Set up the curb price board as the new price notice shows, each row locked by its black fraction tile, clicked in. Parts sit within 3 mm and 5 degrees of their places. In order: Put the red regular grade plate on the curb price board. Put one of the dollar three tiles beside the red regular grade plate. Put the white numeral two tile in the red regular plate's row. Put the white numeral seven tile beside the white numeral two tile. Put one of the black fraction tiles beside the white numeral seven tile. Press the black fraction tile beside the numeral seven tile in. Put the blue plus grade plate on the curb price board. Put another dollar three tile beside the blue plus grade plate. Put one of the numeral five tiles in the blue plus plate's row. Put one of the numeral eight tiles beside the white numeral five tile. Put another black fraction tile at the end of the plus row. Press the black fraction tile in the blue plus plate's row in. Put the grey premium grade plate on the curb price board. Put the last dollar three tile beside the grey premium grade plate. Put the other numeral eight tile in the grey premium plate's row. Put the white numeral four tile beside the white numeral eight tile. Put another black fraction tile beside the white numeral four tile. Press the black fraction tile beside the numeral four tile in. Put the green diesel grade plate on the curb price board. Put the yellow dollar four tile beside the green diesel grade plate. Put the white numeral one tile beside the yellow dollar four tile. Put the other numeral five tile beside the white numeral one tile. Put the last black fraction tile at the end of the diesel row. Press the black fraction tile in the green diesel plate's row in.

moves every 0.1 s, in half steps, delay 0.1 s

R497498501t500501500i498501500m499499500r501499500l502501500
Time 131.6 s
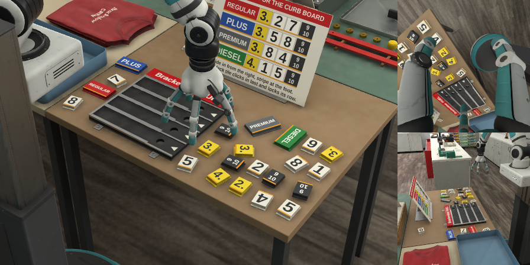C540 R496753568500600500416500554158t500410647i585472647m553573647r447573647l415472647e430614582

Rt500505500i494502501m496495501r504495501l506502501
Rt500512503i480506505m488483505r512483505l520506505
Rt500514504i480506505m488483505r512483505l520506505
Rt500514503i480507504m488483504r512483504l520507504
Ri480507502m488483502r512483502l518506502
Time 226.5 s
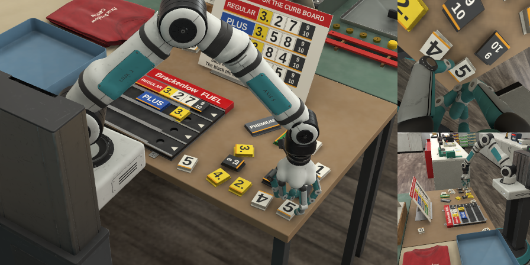C540 R556815558499600501579502439059t500457647i480507593m520529647r479528647l513504621e486679557

R496520498
R498526499
R498524499
R498518499
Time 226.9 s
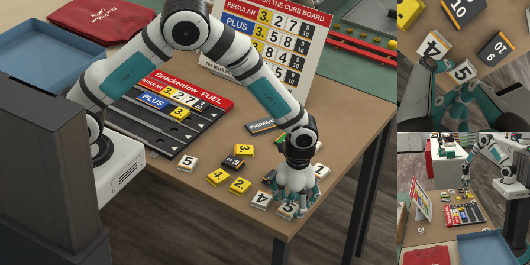C540 R556819558499600501579502439059t500457647i480507593m520529647r479528647l513504621e488681557

R498510499
hold
hold
hold
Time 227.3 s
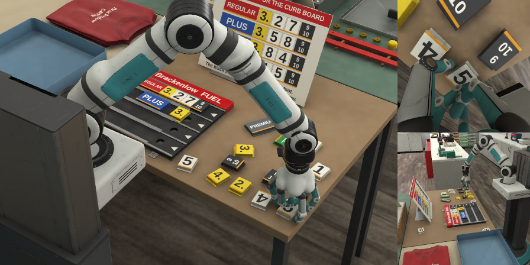C540 R556821558499600501579502439059t500457647i480507593m520529647r479528647l513504621e489682557

Rt500518500m497495500r504495500
hold
hold
Rt500508499m498497499r502497500
Rt500511497m497494498r503495499
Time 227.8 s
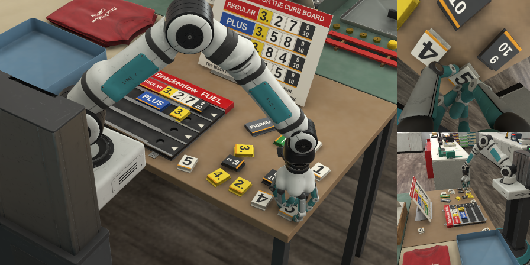C540 R556821558499600501579502439046t500471648i480507593m518526647r482526647l513504621e489682557

Rt500515495m496492497r503492498
Rt500518492m495489496r504489496
Rt500520490m495486495r505487495
Rt500521488m494483494r505484494
Rt500522487m495482493r506482493
hold
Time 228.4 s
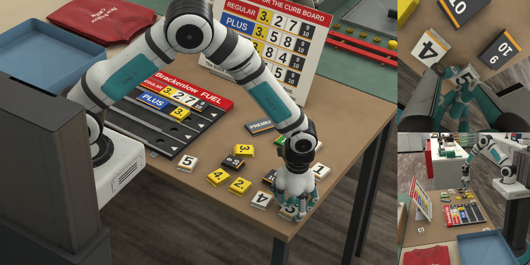C540 R556821558499600501579502439043t500474647i480507593m517526648r483526648l513504621e489682557

hold
R497480501
R497460501
R494446508
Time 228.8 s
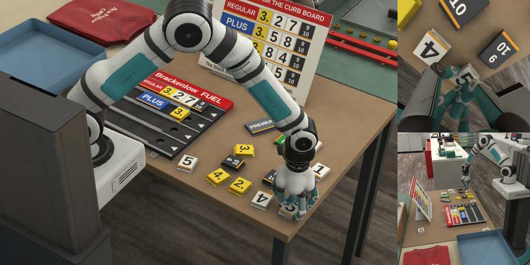C540 R556819558499600501579502439043t500474647i480507593m517526648r483526648l513504621e488681557

R484442519
R468454544
R451472569
R440484586501500498500
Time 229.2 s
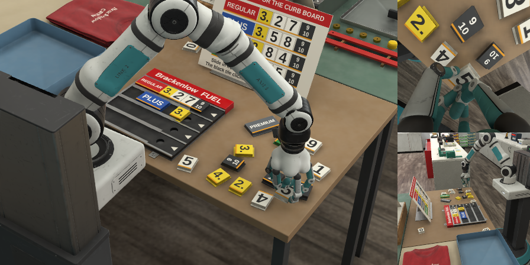C540 R549808567499600501579501439043t500474647i480507593m517526648r483526648l513504621e479673561

R433486594503500499500
R431486597503498499500
R431488597503498499500
R431492597
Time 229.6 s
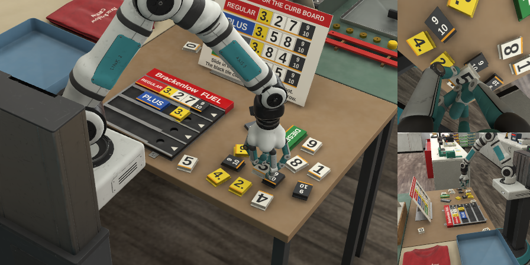C540 R535806589501600502580501440043t500474647i480507593m517526648r483526648l513504621e469667569

R431496595504500500500
R432498596
R432500596503500499500
R434502597503498499500
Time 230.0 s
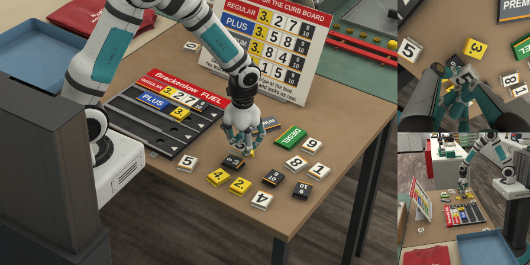C540 R521805610502600503580501440043t500474647i480507593m517526648r483526648l513504621e462665576

R432506596504498500500
R432508596
R433510594503500499500
R437514591504498497500
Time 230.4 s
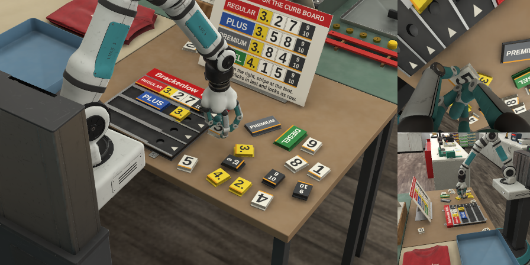C540 R506807631502600504580501440043t500474647i480507593m517526648r483526648l513504621e457665585

R443518583
R456518563
R472516542
R487512520
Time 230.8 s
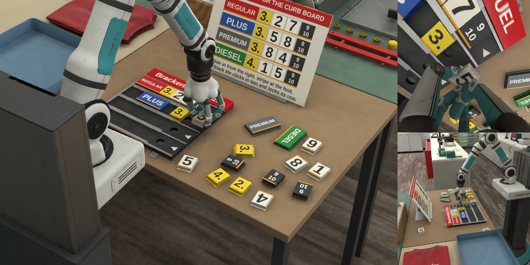C540 R496811646503600505581500441043t500474647i480507593m517526648r483526648l513504621e455668594

R495508504
hold
R501500498503500499500
R501498498
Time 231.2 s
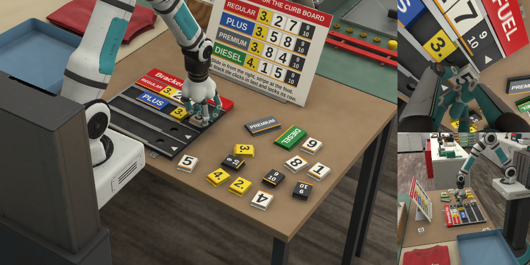C540 R496813647503600506581501441043t500474647i480507593m517526648r483526648l513504621e455669595

hold
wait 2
R502500496
hold
R502498496
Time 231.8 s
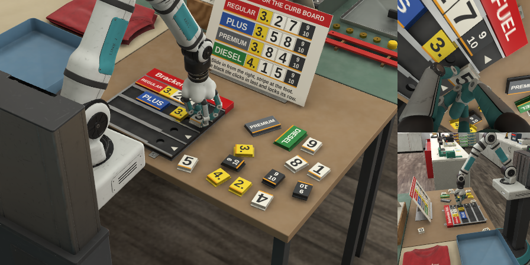C540 R496813647504600507581501441043t500474647i480507593m517526648r483526648l513504621e455669594

hold
hold
hold
R499506497498500499500
R498514499
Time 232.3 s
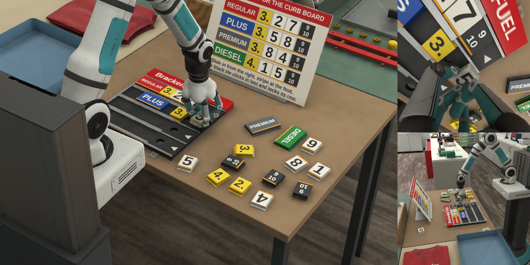C540 R496813646504600506581501441043t500474647i480507593m517526648r483526648l513504621e456669595

R497516501498500499500
R497512501
R496506500
R493502501
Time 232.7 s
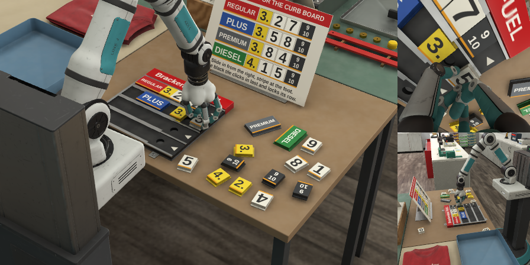C540 R496816647504600505581500441043t500474647i480507593m517526648r483526648l513504621e456671597

R490500502
R487500503
R485502508496500503500
R479504514491500504500
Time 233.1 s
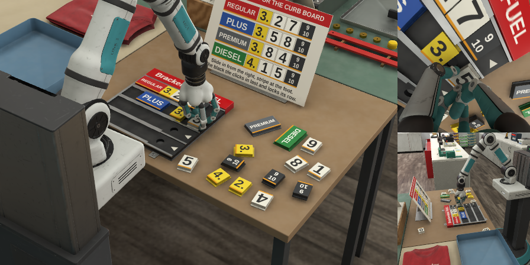C540 R493817648504600505581500441043t500474647i480507593m517526648r483526648l513504621e456671598

R475504518492500507500
R470500523495500504500
R464500526t500503499m499495498r501495498
R458498528t500505499m498493497r501493497
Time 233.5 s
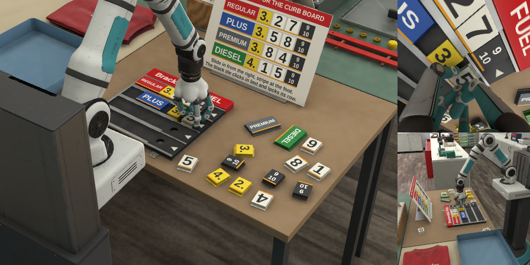C540 R487817653501600500581499441043t500474647i480507593m517526648r483526648l513504621e453673602

R468498522t500507498m498490496r501491496
R480500512t500511497m497488495r502488495
R491500504t500515494m496487495r502488495
Rt500518492m496486495r503487495
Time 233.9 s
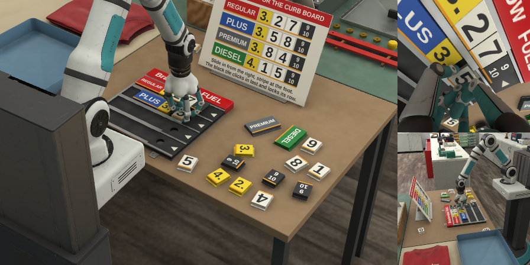C540 R481817657501600500581499441043t500471649i480507593m517524646r483524646l513504621e451673604

hold
hold
Rt500505497m499499500r501499500
Rt500484498
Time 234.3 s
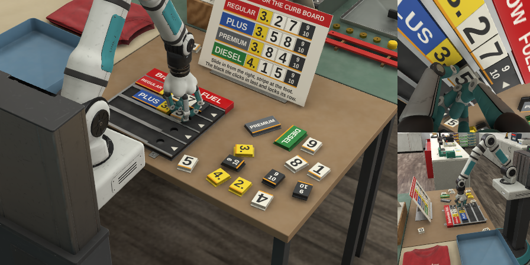C540 R481817657501600500581499441043t500472648i480507593m517524646r483524646l513504621e451673604

Rt500488496m500499500r500499500
Rt500488495m500498499r500498499
Rt500487500
Rt500492503m500501500r500500499
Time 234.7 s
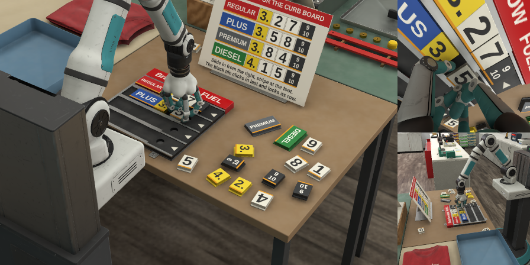C540 R481817657501600500581499441050t500459644i480507593m517523646r483523646l513504621e451673604

Rm500501500r500501500
Rt500501502
hold
Rt500503500
Rt500503499
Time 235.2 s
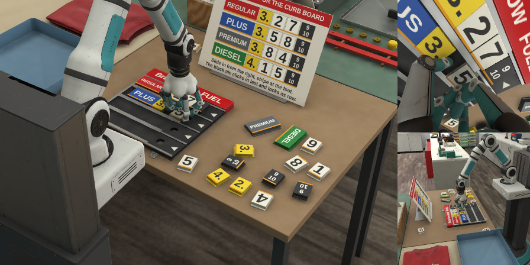C540 R481817657501600500581499441054t500454647i480507593m517524646r483524646l513504621e451673604

Rt500503499m501501500r499501501
Rt500503500
Rt500502500
R501492498
R501480498
R505468494
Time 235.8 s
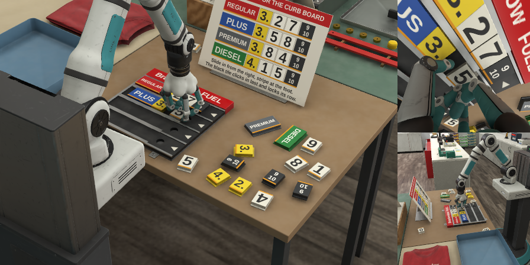C540 R481816657501600500581499441054t500457647i480507593m518525646r482525647l513504621e451672603

R513462489499502502500
R534464477499504502500
R564472459500506500500
R589480442500508500500
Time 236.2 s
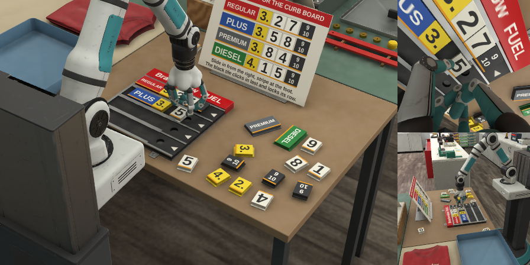C540 R489808653500600500579500439054t500457647i480507593m518525646r482525647l513504621e452669597

R600484433500510500500
R606486431500510500500
R607488432500510500500
R608492430500510500500
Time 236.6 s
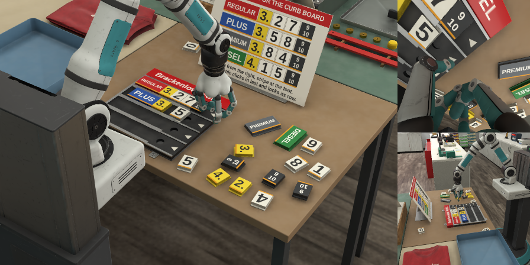C540 R511806638499600500574501433054t500457647i480507593m518525646r482525647l513504621e461669590

R607496429500510500500
R607500429500510500500
R606504431501510498500
R607506432499510497500
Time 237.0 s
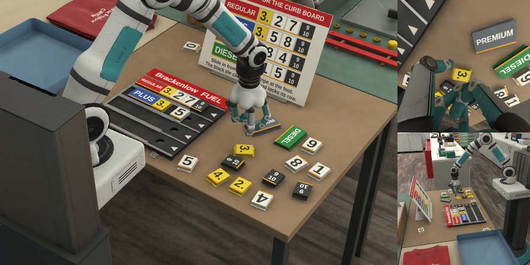C540 R535806623499600501569502428054t500457647i480507593m518525646r482525647l513504621e472673584

R606508431498508499500
R603514432500508500500
R597520435501510498500
R579524447501508498500
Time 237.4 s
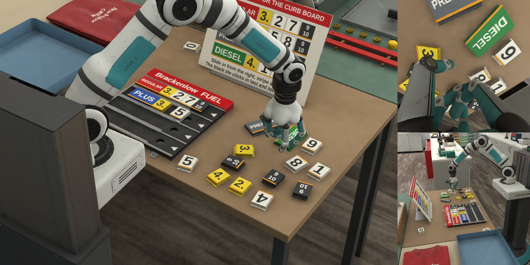C540 R557809608498600501564502423054t500457647i480507593m518525646r482525647l513504621e485682579

R557526464498506499500
R533522479
R514514491
R502506496501500498500
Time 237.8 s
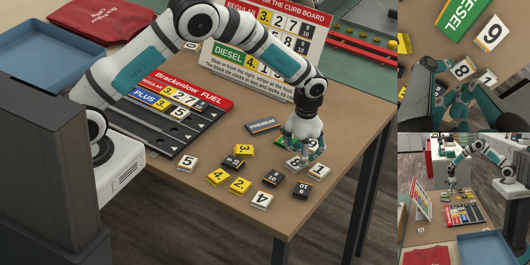C540 R566814603498600501562502421054t500457647i480507593m518525646r482525647l513504621e491688578

hold
R496500500
hold
hold
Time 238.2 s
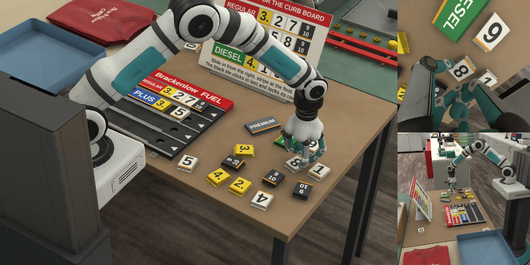C540 R566815603499600501562502421054t500457647i480507593m518525646r482525647l513504621e491688577

hold
hold
R497496501
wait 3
R498510499
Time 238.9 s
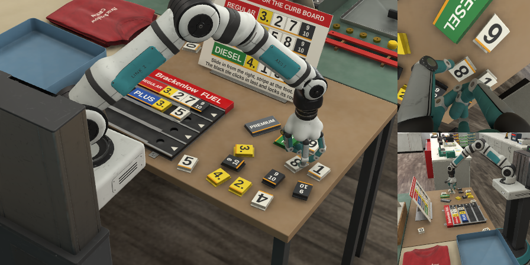C540 R566815603499600501562502421054t500457647i480507593m518525646r482525647l513504621e491688578

R498522499
R498526499
R498524499
R498518499
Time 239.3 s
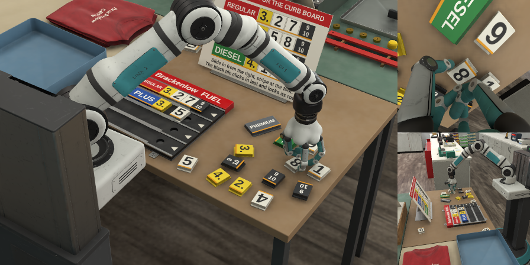C540 R566819603499600501562502421054t500457647i480507593m518525646r482525647l513504621e493691578

R498510499
hold
hold
hold
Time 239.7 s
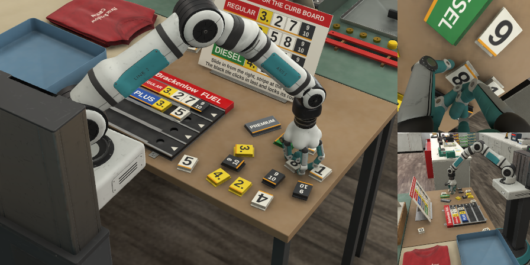C540 R566822603499600501562502421054t500457647i480507593m518525646r482525647l513504621e494692578

Rt500519500m498497501r502497500
hold
Rm498497500r503496500
Rt500510498m497496499r503496499
Rt500514495m496493498r504493498
